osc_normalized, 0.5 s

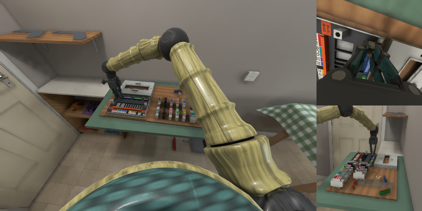R 848 165 70, 0 0 -100, 94 -35 0, 15. Base. Head -12 46. Camera 129 -17 628, 68 -14 -72, -21 -98 0

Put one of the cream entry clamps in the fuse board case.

[-0.001, 0.000, -0.040, 0.000, 0.000, 0.000, 1.00, 0.000, 0.000, 0.000, 0.000, 0.000]
